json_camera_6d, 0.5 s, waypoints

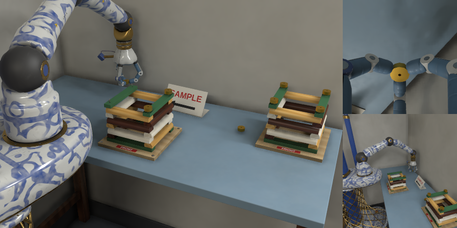R -179 -122 1585, 0 89 46, 40 -42 81, 20, tips 0 -19 132, 16 9 132, -15 8 132. Base. Camera 1463, 0 -89 -46
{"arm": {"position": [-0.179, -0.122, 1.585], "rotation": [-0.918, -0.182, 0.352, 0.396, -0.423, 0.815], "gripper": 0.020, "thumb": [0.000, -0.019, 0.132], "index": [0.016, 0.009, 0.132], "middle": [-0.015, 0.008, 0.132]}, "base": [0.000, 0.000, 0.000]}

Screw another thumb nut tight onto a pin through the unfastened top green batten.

{"arm": {"position": [-0.171, -0.135, 1.492], "rotation": [-0.919, 0.177, -0.351, -0.393, -0.420, 0.818], "gripper": 0.005, "thumb": [0.000, -0.016, 0.130], "index": [0.011, 0.007, 0.129], "middle": [-0.010, 0.006, 0.129]}, "base": [0.000, 0.000, 0.000]}
